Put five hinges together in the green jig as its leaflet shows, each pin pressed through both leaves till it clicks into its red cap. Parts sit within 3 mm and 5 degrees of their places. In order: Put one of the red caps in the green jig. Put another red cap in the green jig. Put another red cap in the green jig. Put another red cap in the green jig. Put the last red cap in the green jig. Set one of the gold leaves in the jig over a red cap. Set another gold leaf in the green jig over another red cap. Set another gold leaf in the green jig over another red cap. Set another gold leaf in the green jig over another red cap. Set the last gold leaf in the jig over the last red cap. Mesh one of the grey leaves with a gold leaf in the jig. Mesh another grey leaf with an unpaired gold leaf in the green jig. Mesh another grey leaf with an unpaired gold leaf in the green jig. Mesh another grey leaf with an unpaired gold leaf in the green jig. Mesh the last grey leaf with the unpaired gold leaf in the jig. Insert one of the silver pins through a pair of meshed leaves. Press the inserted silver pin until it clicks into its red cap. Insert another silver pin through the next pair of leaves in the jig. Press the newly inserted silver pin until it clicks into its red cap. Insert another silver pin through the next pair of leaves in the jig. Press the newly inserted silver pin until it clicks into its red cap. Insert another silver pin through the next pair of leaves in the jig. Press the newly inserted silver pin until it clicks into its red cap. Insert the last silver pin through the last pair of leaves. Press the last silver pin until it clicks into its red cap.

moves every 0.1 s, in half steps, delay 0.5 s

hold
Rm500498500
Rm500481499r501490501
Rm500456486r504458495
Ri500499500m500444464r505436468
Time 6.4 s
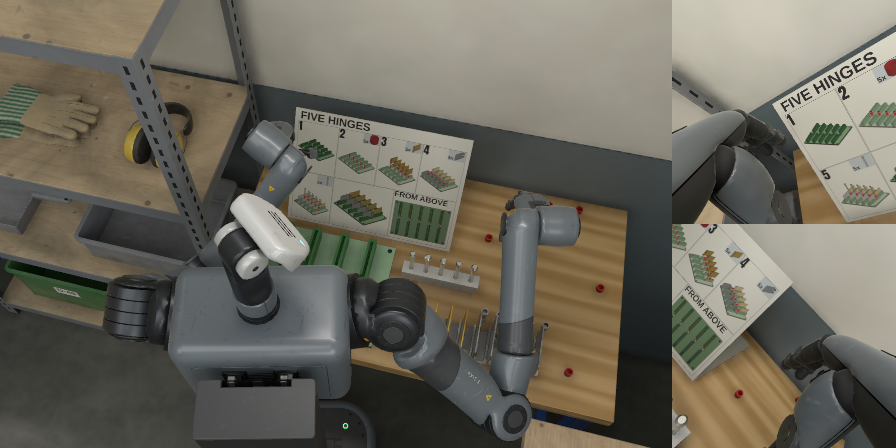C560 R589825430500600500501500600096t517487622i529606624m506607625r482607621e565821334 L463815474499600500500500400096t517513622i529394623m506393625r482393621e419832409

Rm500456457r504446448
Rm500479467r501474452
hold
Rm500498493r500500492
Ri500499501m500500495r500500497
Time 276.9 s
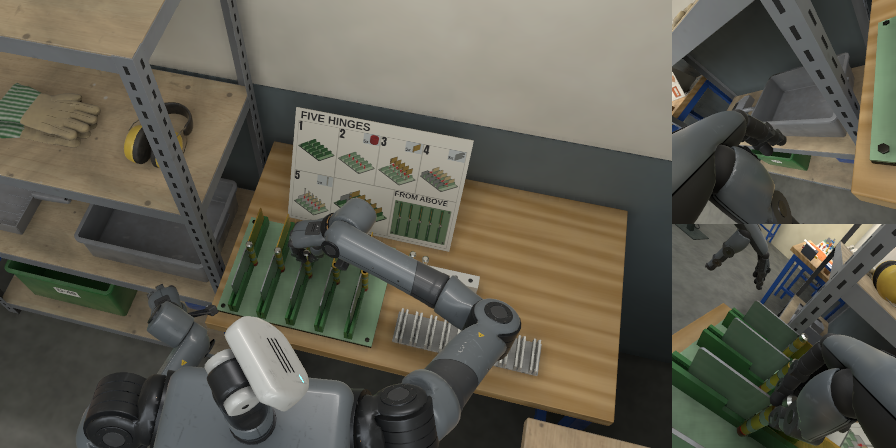C560 R473857433497600502404496527002t517538624i524556625m506558625r486543556e562802366 L399872405499600499546500411096t517513622i529394623m506393625r482393621e377836301

Ri500501500m500499500r500499505
Rt500501500i500498500m500496500r500499504
Rr500499503
Rr500499502
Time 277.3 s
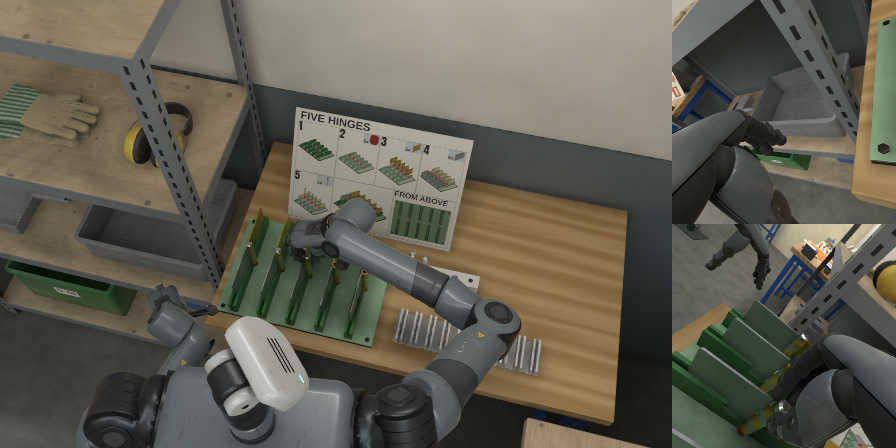C560 R473857433497600502404496527018t517530624i525563625m506566625r487542559e562802366 L399872405499600499546500411096t517513622i529394623m506393625r482393621e377836301

hold
hold
R497492501499500497500
R497486501497500497500
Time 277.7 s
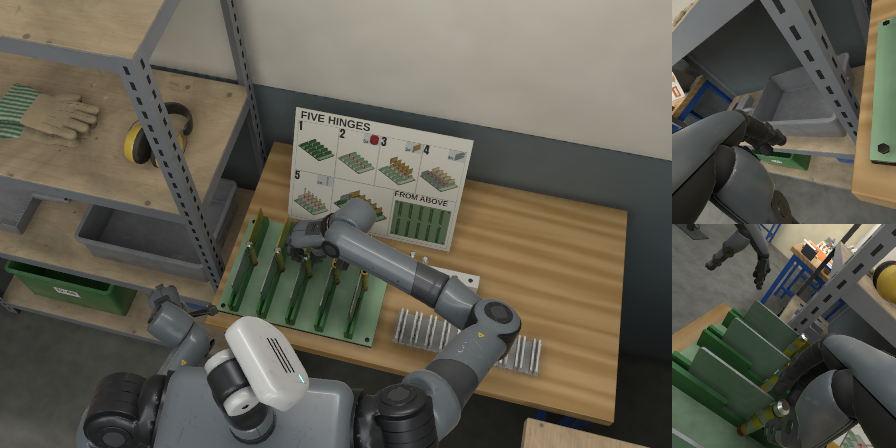C560 R473857433497600502404496527022t516528624i525566624m506566625r487541565e562802366 L399872405499600499546500411096t517513622i529394623m506393625r482393621e377836301

R497484503
R497484503498500499500
hold
R500498500
R500500500
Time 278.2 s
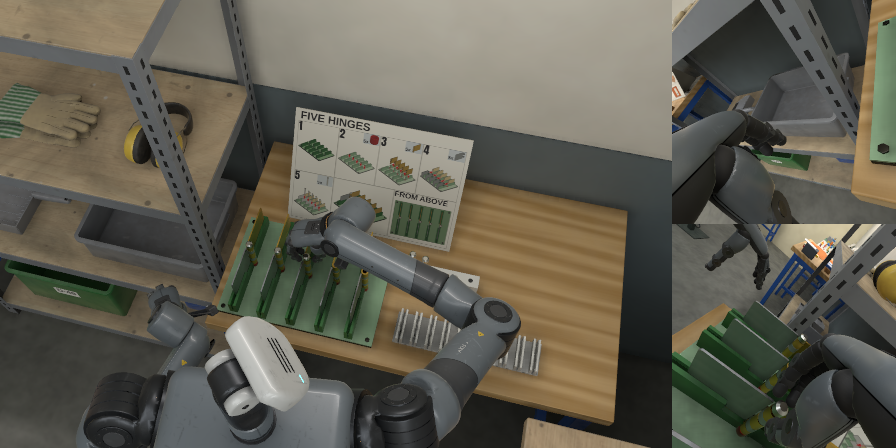C560 R473856433498600501404498526021t517528624i525566624m506565624r487540567e562802366 L399872405499600499546500411096t517513622i529394623m506393625r482393621e377836301

Rt500506500i500496500m500495500
hold
Ri500496500m500495500
Rt500505500i500495500m500495500
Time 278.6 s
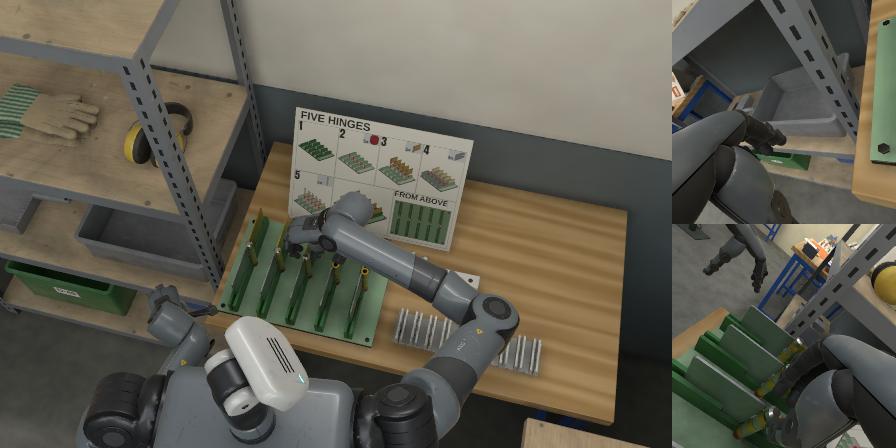C560 R473853434498600500404499527021t517528624i525566624m506565624r487540567e561801368 L399872405499600499546500411096t517513622i529394623m506393625r482393621e377836301

Rt500505500m500495500
Rt500505500i500495500m500495500
Rt500505500i500495500m500495500
Rt500505500i500495500m500495500
R500502500i500495500m500496500
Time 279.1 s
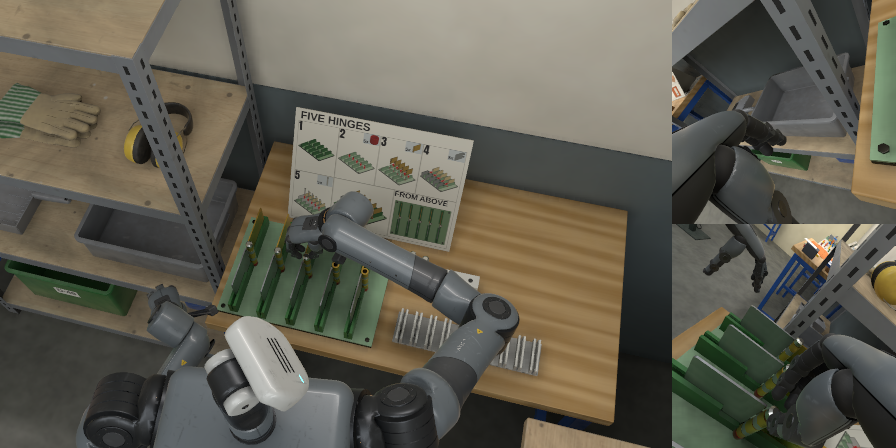C560 R473853434498600500404499526011t517534624i525562624m506560624r487540567e561801368 L399872405499600499546500411096t517513622i529394623m506393625r482393621e377836301

R500508500t500504498i500498499m500498499
R500514500t501509497i500495498m500496498r500500498
R501518498r500500497
R503522499t502515495i499493498m500495498
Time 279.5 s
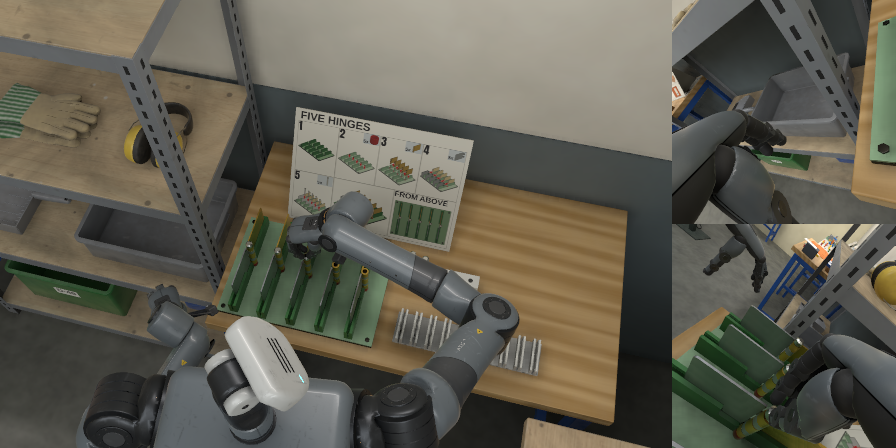C560 R473853434498600500404499526000t517539624i524556625m506554625r487540567e561801368 L399872405499600499546500411096t517513622i529394623m506393625r482393621e377836301

R503528499r500500497
R503528499t501508498i500496499m500498500r500500497
R503528499t501506498
Rr500501499
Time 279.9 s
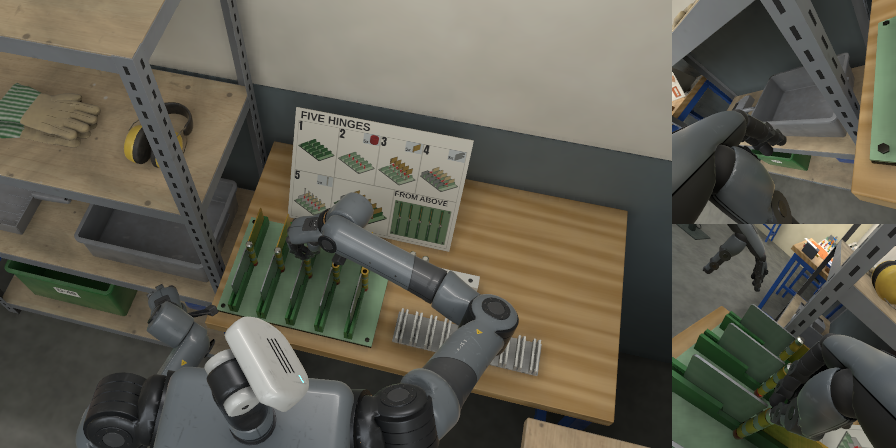C560 R472854434498600500404498526000t516542623i524553624m506550623r487540566e561801368 L399872405499600499546500411096t517513622i529394623m506393625r482393621e377836301

hold
hold
R503520499
R503512499
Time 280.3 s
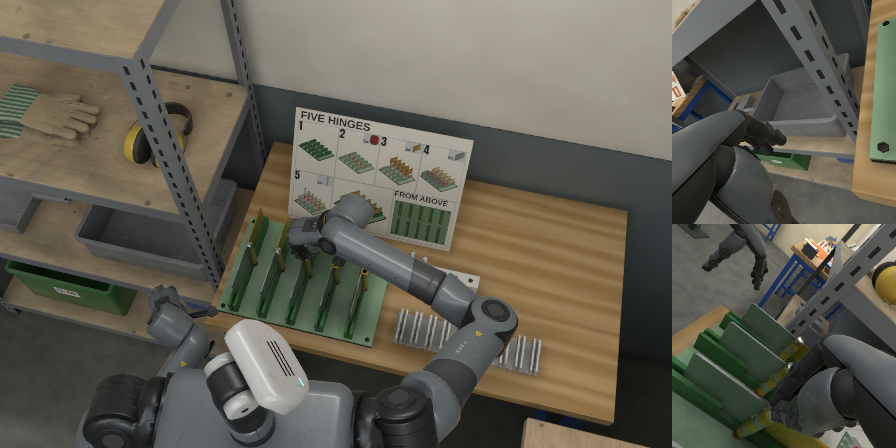C560 R472855434498600502404498526000t516544623i524554625m506549623r487540562e561802368 L399871405499600500546500411096t517513622i529394623m506393625r482393621e377836301

R503502499496500499500
R503496499m500500501
R500496500t501502499i500500499m500503501r500500501
Rt500493500i501507500m500510501r500499504
Rt500487500i501511500m500514501r500499505
Rt500487500i501510500
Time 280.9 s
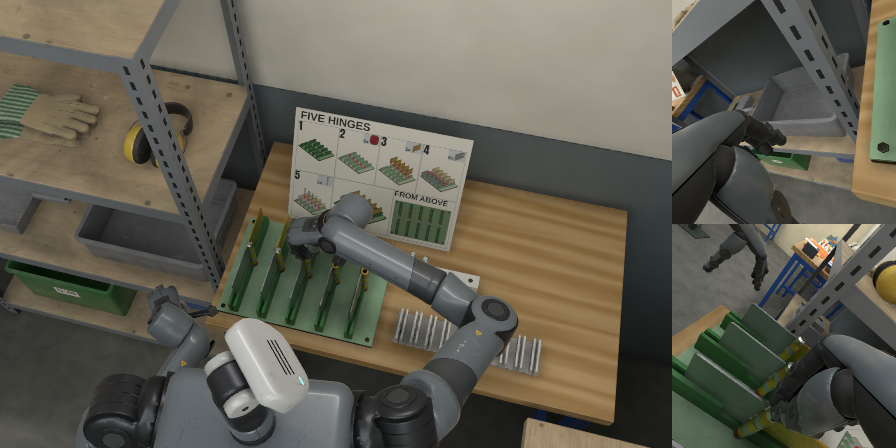C560 R473855434499600501404498526000t517543623i524553625m506549623r487541561e561802368 L399872405499600499546500411096t517513622i529394623m506393625r482393621e377836301

Rm500507500
hold
Rt500498500
hold
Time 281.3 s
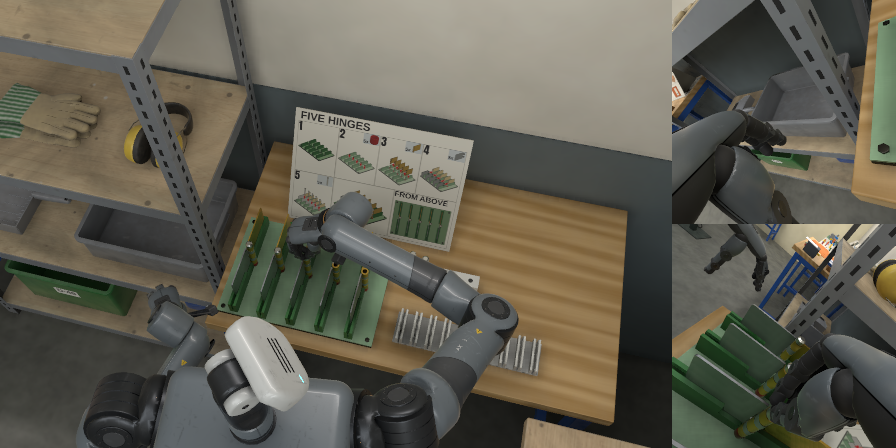C560 R473854434499600500404499526000t517541623i524556624m506555624r487540564e561801368 L399872405499600499546500411096t517513622i529394623m506393625r482393621e377836301

R500506500
R500512500
R501514498
R501512498
R498508499
